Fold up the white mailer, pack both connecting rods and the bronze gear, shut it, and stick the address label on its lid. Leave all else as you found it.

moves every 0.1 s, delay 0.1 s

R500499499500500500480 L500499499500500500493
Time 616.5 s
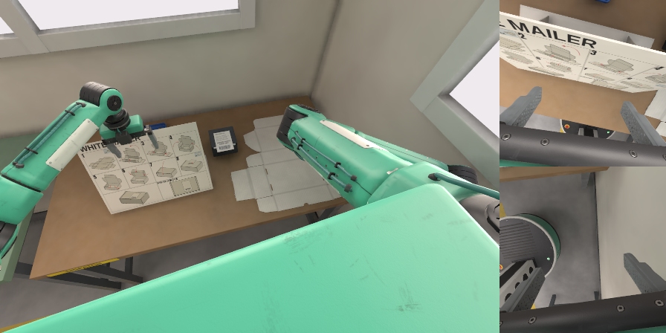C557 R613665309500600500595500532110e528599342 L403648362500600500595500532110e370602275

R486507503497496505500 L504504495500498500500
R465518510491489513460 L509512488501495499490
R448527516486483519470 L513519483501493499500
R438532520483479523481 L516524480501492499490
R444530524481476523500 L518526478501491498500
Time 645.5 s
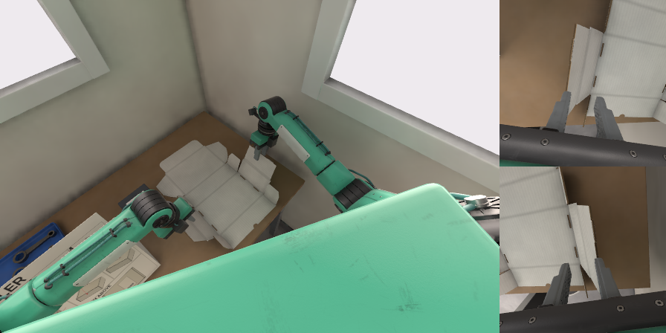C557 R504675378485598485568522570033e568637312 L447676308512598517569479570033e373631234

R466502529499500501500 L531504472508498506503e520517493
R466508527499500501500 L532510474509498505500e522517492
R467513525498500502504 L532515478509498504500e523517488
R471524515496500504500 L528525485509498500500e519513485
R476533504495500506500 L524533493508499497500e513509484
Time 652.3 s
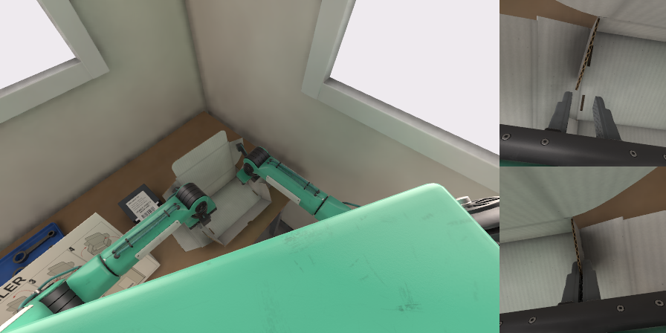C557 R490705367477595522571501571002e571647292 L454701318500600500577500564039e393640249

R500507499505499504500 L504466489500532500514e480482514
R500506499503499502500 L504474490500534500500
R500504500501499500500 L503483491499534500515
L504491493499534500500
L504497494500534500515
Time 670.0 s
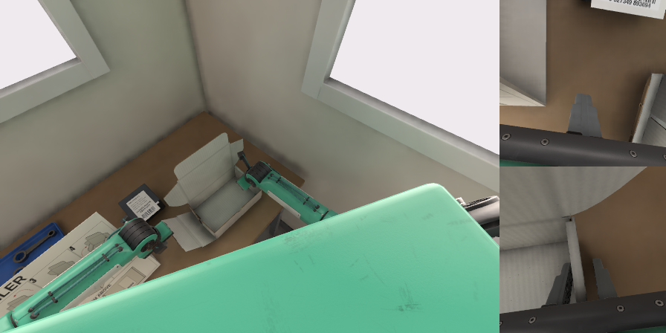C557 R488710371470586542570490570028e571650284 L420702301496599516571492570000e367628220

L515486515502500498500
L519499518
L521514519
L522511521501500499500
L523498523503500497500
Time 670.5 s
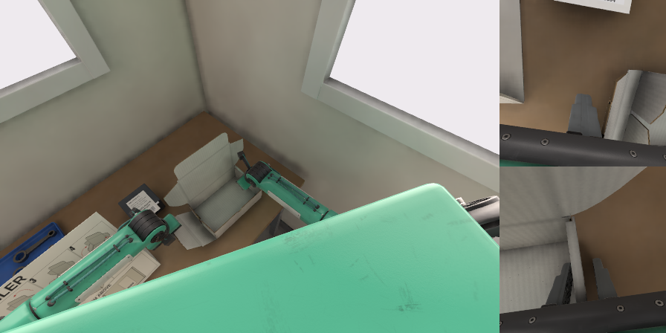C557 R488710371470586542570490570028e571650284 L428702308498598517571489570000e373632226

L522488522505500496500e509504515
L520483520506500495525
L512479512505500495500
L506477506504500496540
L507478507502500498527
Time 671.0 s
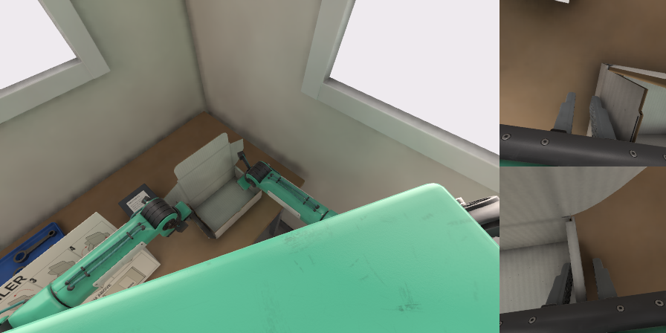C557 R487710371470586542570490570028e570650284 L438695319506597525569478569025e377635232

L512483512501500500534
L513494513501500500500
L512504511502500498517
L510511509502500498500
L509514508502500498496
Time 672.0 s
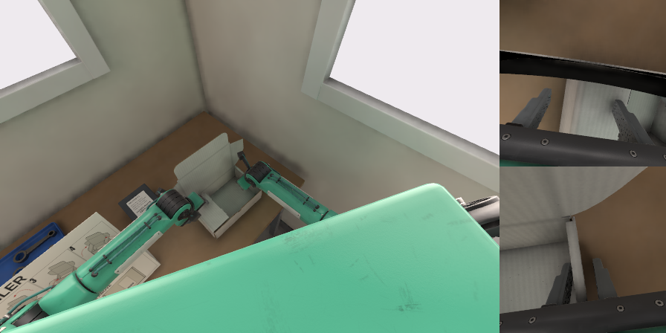C557 R487710371470586542570490570028e570650284 L448697329507595530568473568085e386639240

L498517503501497519486
L496517501502497521500
L495517498503498520492
L495513497503499517500e514503508
L496510496503500513489
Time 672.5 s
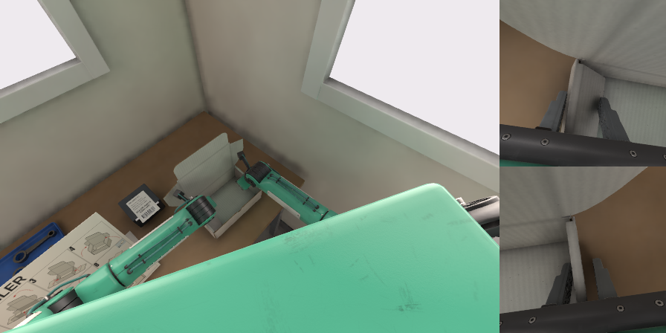C557 R487710371470586542570490570028e570650284 L448706331475590534571493570042e397643246

L494505494502500507500
L494502492500500502492
L494499494
L495498496499500500490
L496498498499500500483
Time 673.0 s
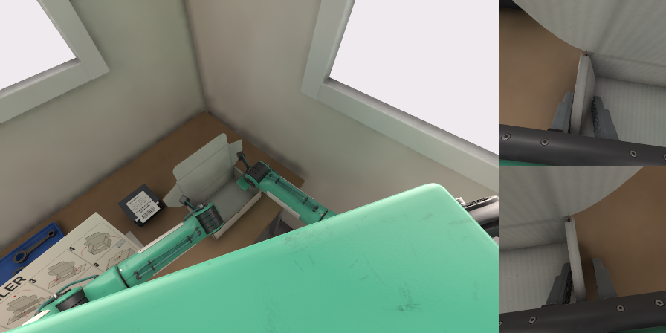C557 R487710371470586542570490570028e570650284 L446708329464586537571499570025e398644246

L499499499499500501500
L502499501500500501497
hold
hold
R502503499501500501497 L501505500
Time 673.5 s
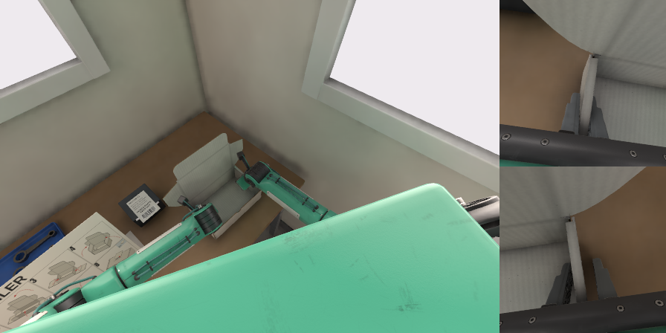C557 R487710371471586542571490570028e570650284 L445708328463586536571500571009e398643245

R502500499 L500511499
R501500500 L500515499
R502499500501500501505 L500518499500501500505
R504488497497500499500 L500519499
R505475495493500498509 L499517499500500500518
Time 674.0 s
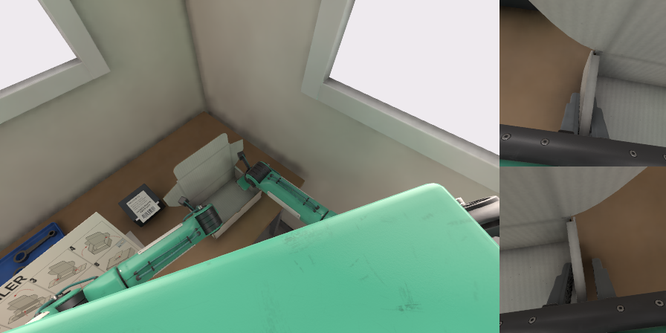C557 R488709371470586542571490570030e570650284 L445710328464586536571500570009e399644246

R506465494491500497500 L498517499500500502500
R509459493489499495506 L496517498500500505500
R513458495489493494500 L495516497498500508500
R515461498489486493503 L493515497497500510500e509502509
R517469503492480493500 L494515498499500509500e508501507
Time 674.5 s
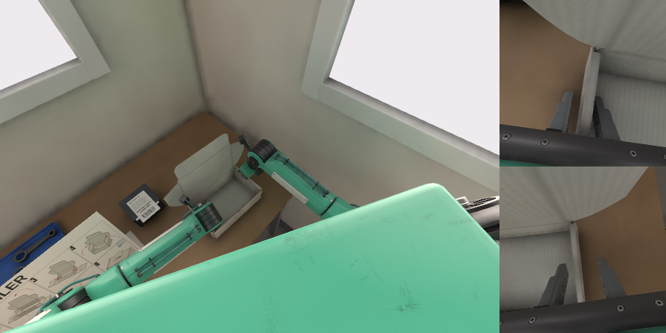C557 R493689368476594524564497576045e574647291 L445711328464588530572505570027e400644247

R518476507495475494503 Le508502503
R519481508496473495500 L496512499
R518483508496473495500 L496509499
R516486507497477496500 L496505499
R512489504498483497500 L496503499
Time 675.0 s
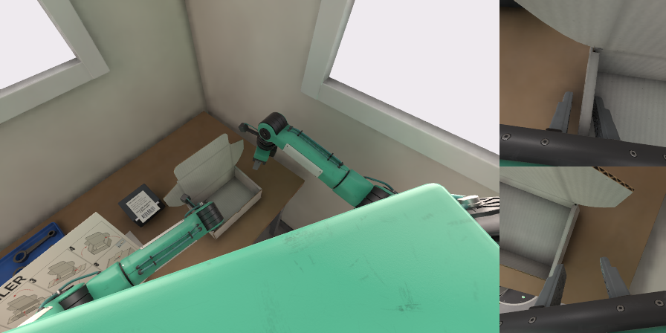C557 R503677371480598505522500598048e583637306 L444711327461588529572509569027e400643248

R506493502499491499500 L496503499
R501497499500497500503
hold
hold
hold
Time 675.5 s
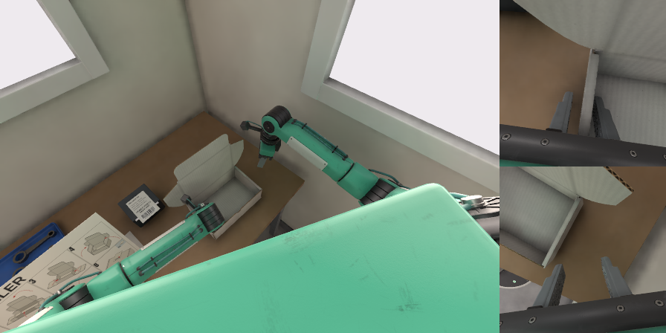C557 R505675371481598502510500600051e586634310 L444710326459586530571510569027e400644247

hold
L498505499
hold
R499500500
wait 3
L498501499501499502497
L498498499501499502497
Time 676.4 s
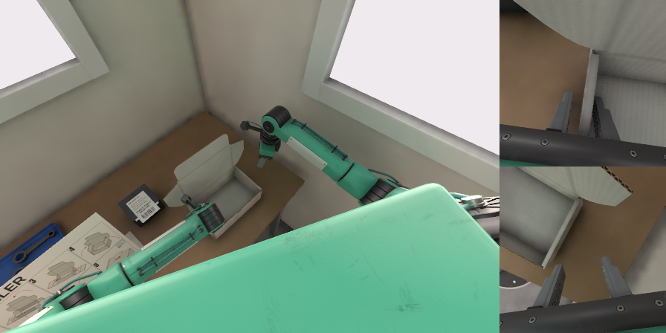C557 R505675371481598502510500600051e585634310 L444710326459586530571510570025e400644247

L499498500
L500496499501500500507
L504481496499500495500
L508464492497500490506e486495499
L507450490495500488500e481492499
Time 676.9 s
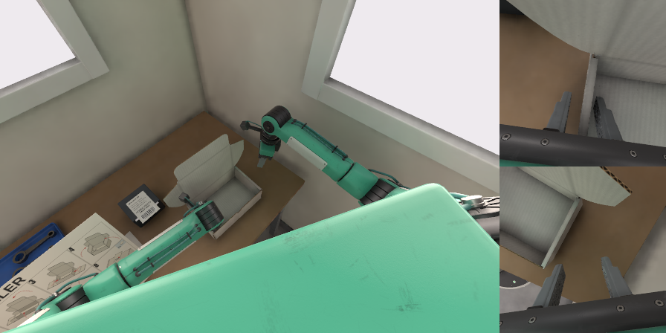C557 R505675371481598502510500600051e586634309 L445704325463588529571507570038e399643246

L502443489494502487500e479490499
L491441489494507490500e473486499
L479443489495510495500e467481500
L470446490495512498500
L464448491496514499497
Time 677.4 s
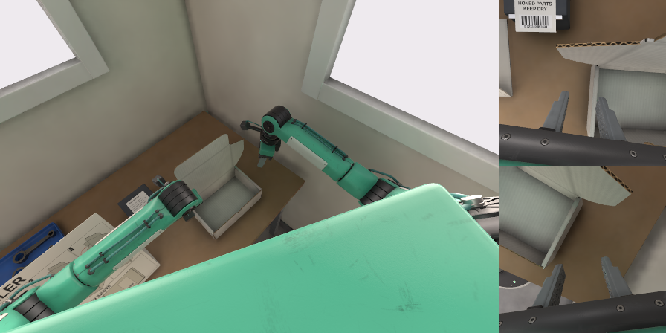C557 R505675371481598502510500600051e586634309 L440674319481596522579502561038e385636245

L458453491496516500500
L452462493496516500500
L445479498496516500500
L441495502496515500500
L438504504496515500500
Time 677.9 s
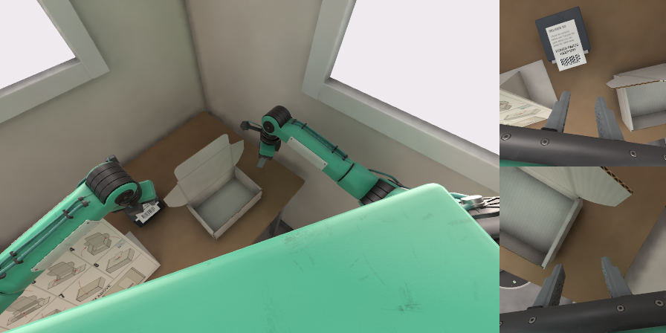C557 R505675371481598502510500600051e586634309 L418655317487597520593505537035e363620238

L438508504496515500500e473468477
L438509504497514500500
L438509504497514500500
L439509503497515500500
L440510501497515500500
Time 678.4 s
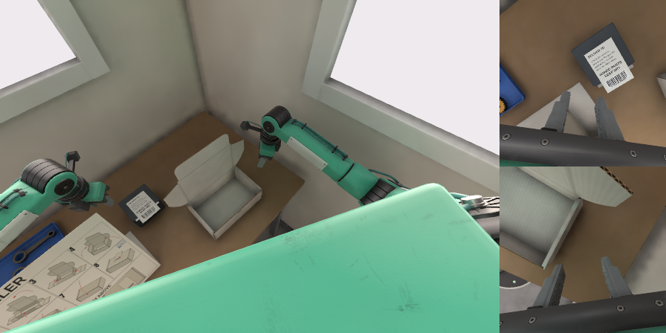C557 R506675371481598502510500600051e586634309 L380660320494599515600506506035e349603226

L442516493497515500500
L445520484496515501500
L448524476496515501500
L452527470497515500500
L454528468497515500500
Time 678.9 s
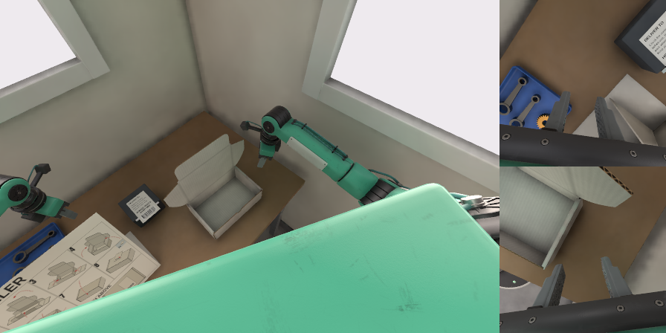C557 R506675371481598502510500600051e586634309 L348671313498599510597504477035e345595217

L454528468497514501500
L454528469497514501500
L454528469497515500500
L454527468496515500500
L456526469496514501500
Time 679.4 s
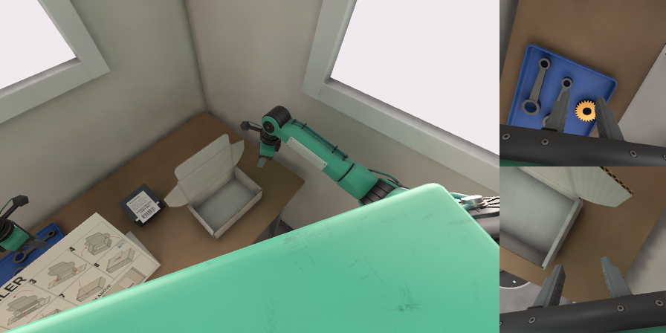C557 R506675371481598502510500600051e586634309 L322688296500600504587502451035e344593211

L462523473497512501500
L471517480498509501500
L485508489499505501500
L497501497500502500500
hold
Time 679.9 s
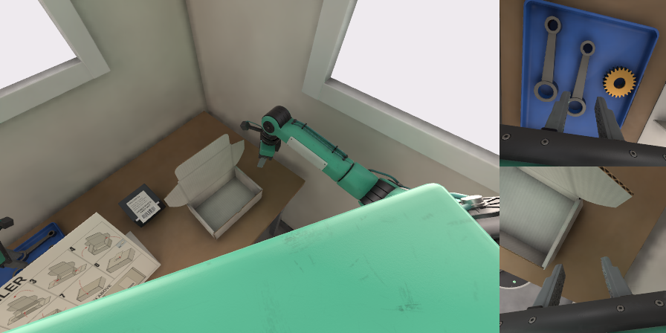C557 R506675371481598502510500600051e587634309 L306698285500600500578500437035e346597213

hold
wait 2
L502498500
L503497500
hold
hold
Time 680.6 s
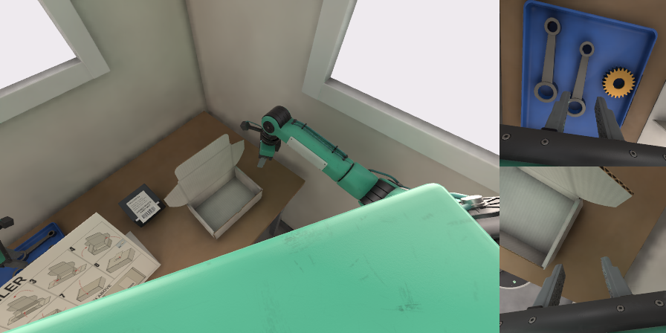C557 R506675371481598502510500600051e586634309 L307697285500600500578500437035e346597213

hold
L498514500500501501500e503508512
L495529500500502501500
L497531501
L500526500
L501516499
